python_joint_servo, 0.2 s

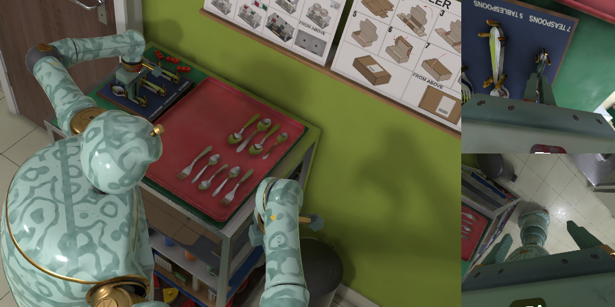R joints 131 39 -99 116 -96 110 -140, 386 -142 1151, 0 0 -100, 0 -100 0, 110. L joints 98 114 -105 94 115 -93 -40, 207 666 915, -4 2 -100, -74 -67 2, 8. Torso joints 324. Base. Camera 74 -727 2225, 22 62 -75, 96 -26 7
right.servo_j([2.293, 0.672, -1.729, 2.019, -1.681, 1.913, -2.449])
right.gripper.move(0.110)
left.servo_j([1.705, 1.995, -1.825, 1.636, 2.004, -1.617, -0.699])
left.gripper.move(0.008)
torso.move(0.324)
base.move(0.000, 0.000, 0.000)

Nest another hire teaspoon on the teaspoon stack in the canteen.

left.servo_j([1.705, 1.996, -1.828, 1.635, 2.004, -1.615, -0.702])
left.gripper.move(0.023)
